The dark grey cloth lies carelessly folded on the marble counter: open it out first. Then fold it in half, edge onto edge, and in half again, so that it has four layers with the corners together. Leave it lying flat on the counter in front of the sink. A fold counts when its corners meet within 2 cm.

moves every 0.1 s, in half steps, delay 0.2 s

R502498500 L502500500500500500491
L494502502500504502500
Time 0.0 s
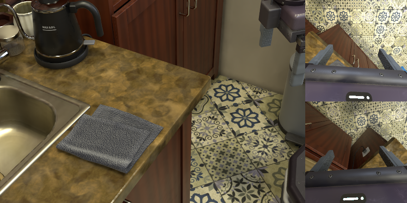C542 R528614522500600500524500403110e595545558 L550620404500600500524500403110e625544386

L478508506502510506471
L458518512502516512500
L436528517502524518466
L418536523504530522500e456538498
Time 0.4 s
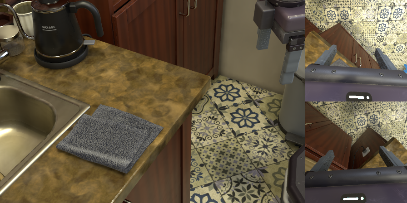C542 R528614522500600500524500403110e595545557 L544622406496600501517502401081e622546387

L404544527504534524475e446556495
L398550529504536526500e442562501
L396554531504536526487e446558511
L398554531504534526500
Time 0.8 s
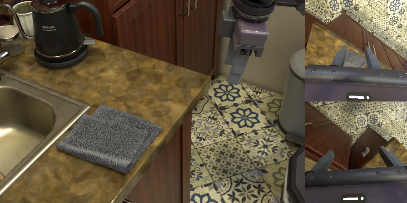C542 R528614522500600500524500403110e595545557 L524631412480598507492505400042e612556386

L400554529504532526496
L402556527502530524500
L408556525502528520500
L418552525502524518500
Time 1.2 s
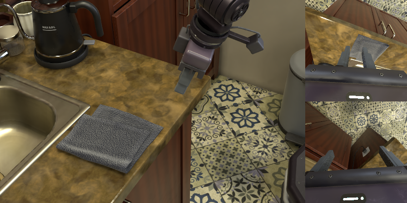C542 R528614522500600500524500403110e595545558 L501644418466593515467504406028e601568392

L428548523502520516500e455588556
L444540517502516514500
L464528510502510510497
L482512504502506506500
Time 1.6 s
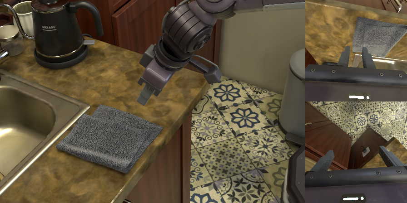C542 R528614522500600500524500403110e596545558 L485655423459589523452501412028e592584403

L496504502
hold
hold
hold
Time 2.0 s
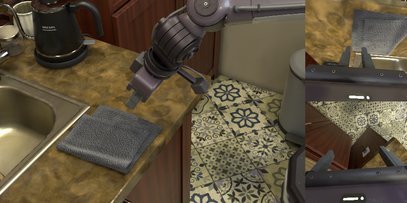C542 R528614522500600500524500403110e596545558 L482657424458587524450500413025e591588406

hold
hold
R504498498
L510498498
L512496498
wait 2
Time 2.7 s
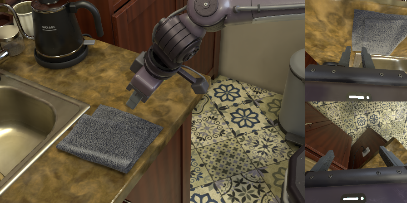C542 R528614522500600500524500403110e596545558 L482657424458587525450500413025e591587405

hold
L494508506506500510500
L482516514512500522500
L474526518516500528500
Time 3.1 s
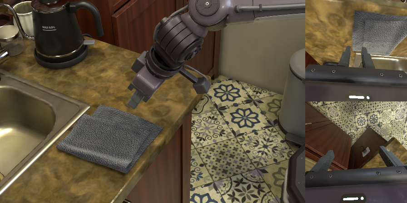C542 R528614522500600500524500403110e596545558 L482656424457587525450500413025e591588403

L472532520518500530500
L476538516514500524500
L484540510510500518500
L494534506506500510500
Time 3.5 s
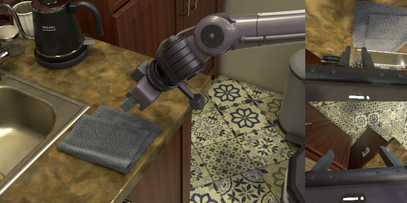C542 R528614522500600500524500403110e596545558 L476663428441573534450500413025e593596395

L502524500
L504518500
L504518500
L504510500
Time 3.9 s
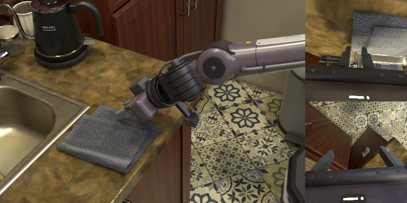C542 R528614522500600500524500403110e596545558 L474670429437568536450500413025e592602395

hold
hold
L506508500500500498493
L506506500500500498490
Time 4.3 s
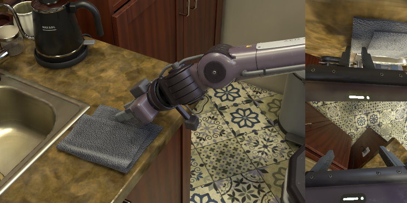C542 R528614522500600500524500403110e595545558 L474671429436568537450500413025e592603395

L506504500500500498490
L506504500500502498490
hold
L506506498498500500497
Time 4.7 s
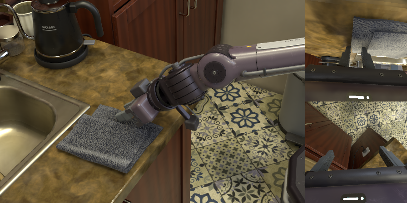C542 R528614522500600500524500403110e595545557 L474671429436568537450500413017e592603395

hold
L506504500500500498500
hold
hold
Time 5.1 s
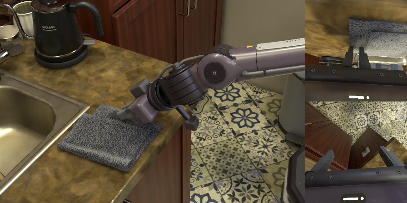C542 R528614522500600500524500403110e595545558 L474671429436567537450499413013e592603395

L506504500500500498495
hold
hold
L506506498500500498495
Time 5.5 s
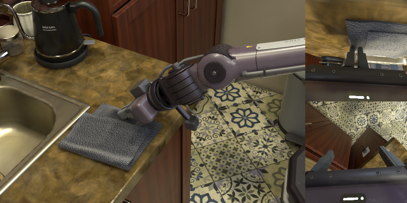C542 R528614522500600500524500403110e595545558 L474671429436568537450500413006e592603395

hold
hold
hold
L506502498
L504488498
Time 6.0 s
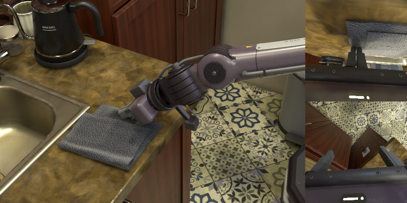C542 R528614522500600500524500403110e595545558 L474671429436568537450500413002e592603395

L502468496
L500448494
L502438492
L500436492
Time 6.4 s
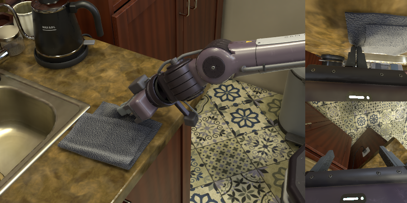C542 R528614522500600500524500403110e596545558 L473665429437568537450500413002e593599394

L500438492
L500444492e500472510
L498444492500502500500
L498444492
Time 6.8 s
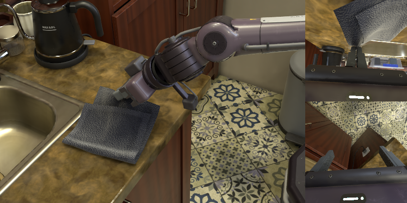C542 R528614522500600500524500403110e596545557 L472652427437568537450500413002e593592394

L498444492
L500448492
L500446492
L500446494
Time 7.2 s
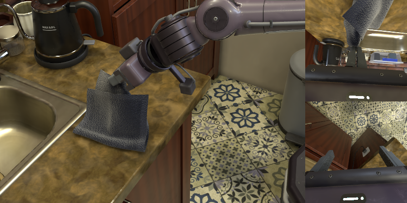C542 R528614522500600500524500403110e596545557 L471640426437568537449500414002e594587396

L500446494
L500446494
L502446494500502502500
L504454494
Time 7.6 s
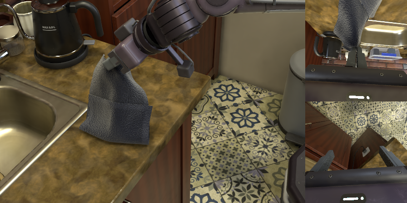C542 R528614522500600500524500403110e596545557 L470629425437568537449500414002e593583399

L504462494500500500500e494494524
L504480498e494498520
Le496504512
hold
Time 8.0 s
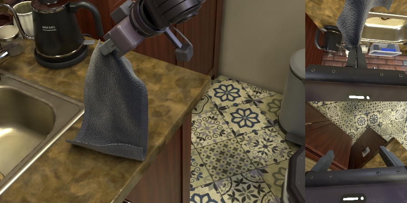C542 R528614522500600500524500403110e596545558 L469621424437568537449500414002e593580402

hold
hold
hold
hold
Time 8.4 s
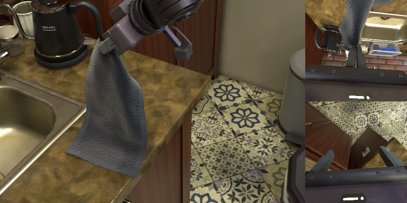C542 R528614522500600500524500403110e596545558 L469621424437568538449500414002e593580402

hold
hold
hold
hold
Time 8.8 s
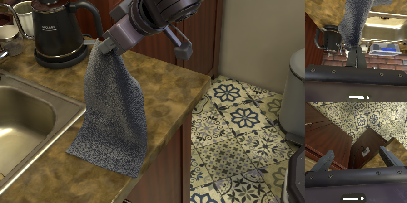C542 R528614522500600500524500403110e596545558 L469621424437568537449500414002e593580402

hold
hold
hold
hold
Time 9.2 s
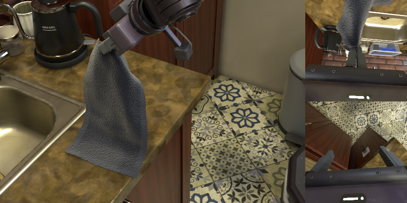C542 R528614522500600500524500403110e596545558 L469621424437568537449500414002e593580402

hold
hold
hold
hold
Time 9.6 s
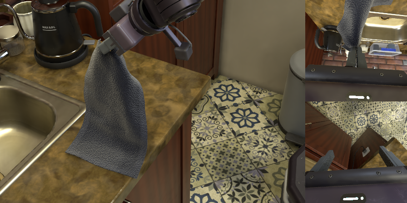C542 R528614522500600500524500403110e596545558 L469621424437568537449500414002e593580402

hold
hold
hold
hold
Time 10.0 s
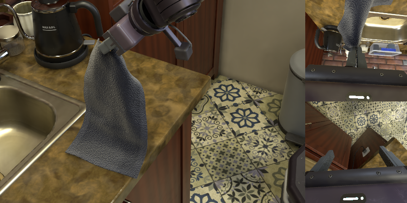C542 R528614522500600500524500403110e596545558 L469621424437568537449500414002e593580402

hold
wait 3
L516506508498500498500
L528514520496500494500
L540524534494500490500
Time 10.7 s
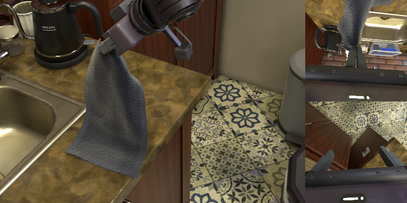C542 R528614522500600500524500403110e596545558 L470622425438569537449500414002e594579401

L550534547492500486500
L557544555492500484500
L559548559492500484500
L559552559492500486500
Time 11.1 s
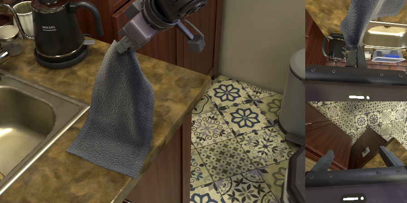C542 R528614522500600500524500403110e596545558 L479629434444576533449500414002e596575399

L557550559492500486500
L557548555492500486500
L557548555492500486500
L553550553492500488500e492504528
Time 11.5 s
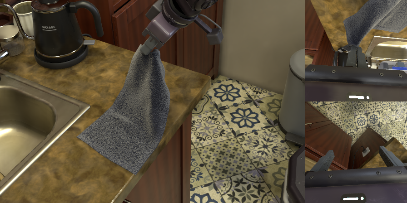C542 R528614522500600500524500403110e596545558 L491640447453584528449500414002e596575400

L543554552494502490500e488510536
L524556546496502492500
L502558538498500496500
L486554532
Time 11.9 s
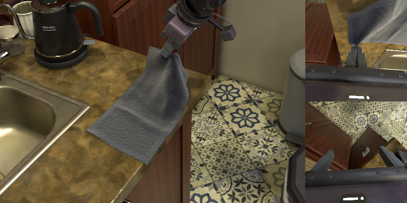C542 R528614522500600500524500403110e596545557 L500652459460588524448500414002e593577406

L478546528
L470534524
L466524520
L470512516
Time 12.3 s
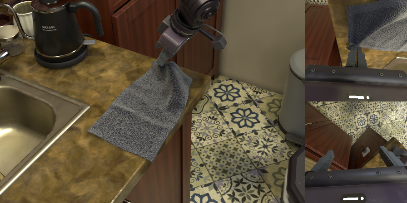C542 R528614522500600500524500403110e595545557 L494663465461589524449500414002e590586417

L476506510500500502513
L488500504
hold
hold
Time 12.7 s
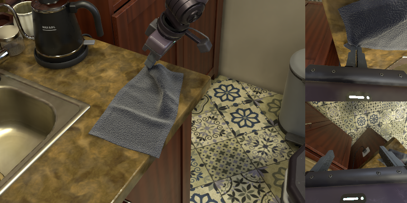C542 R528614522500600500524500403110e596545557 L488665468460589524449500414002e590593429

L506498496
hold
hold
hold
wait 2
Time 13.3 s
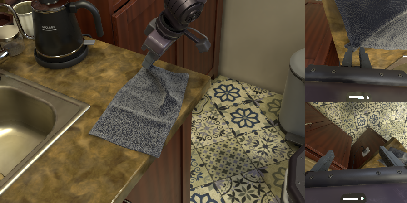C542 R528614522500600500524500403110e596545557 L488665468460589523449500414015e590593429

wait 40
L506498498500500500517
hold
hold
hold
hold
hold
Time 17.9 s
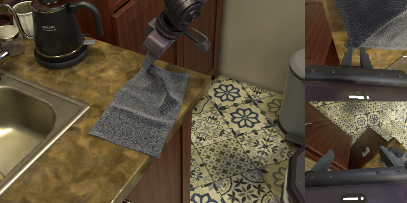C542 R528614522500600500524500403110e596545557 L488665468460589523449500414032e590593429

L506496496500500500505
L506482494502500500500
L506464488502500502500
L506454466502500504500
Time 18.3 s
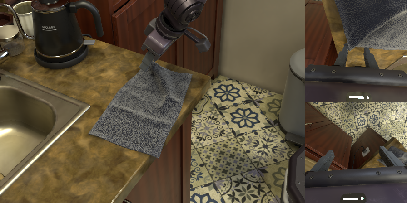C542 R528614522500600500524500403110e596545557 L488665468460589523449500414037e590593428

L505454442502500504493
L499462412504500504500
L493474394504500504491e507482428
L489488386504500504500e509490436
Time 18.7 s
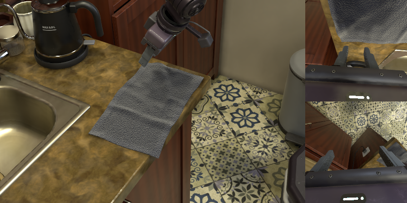C542 R528614522500600500524500403110e596545557 L488656459458587525449500414037e590585415

L487496386502500504500e507506450
L485502388502500504500
L485504390502500504500
L485506400502500504500
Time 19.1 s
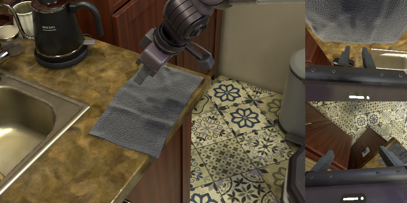C542 R528614522500600500524500403110e596545558 L485654435455585527449500414028e592585401

L489508414
L493508438500500502497
L496506460
L500502480
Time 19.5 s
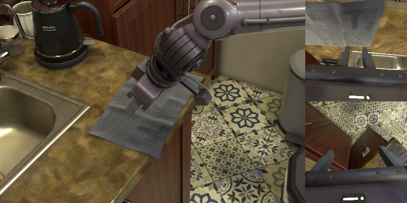C542 R528614522500600500524500403110e596545558 L481655414454584528449500414028e592589398

hold
hold
hold
L506500500
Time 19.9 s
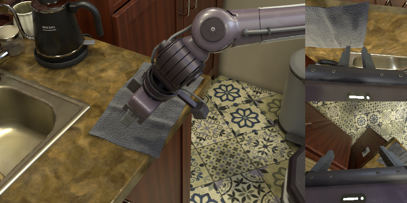C542 R528614522500600500524500403110e596545558 L480656410453584528448500414025e592591399

hold
hold
hold
L496510498504494508500
L488526498508490514500
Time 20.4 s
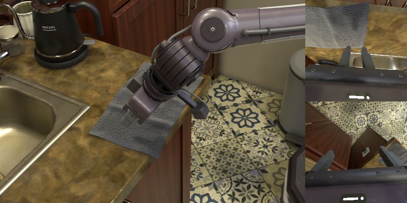C542 R528614522500600500524500403110e596545558 L480656411453584528449500414025e592591399

L484540496510488516500
L482546496510486518500
L488544498506490512500
L498536500502496506500
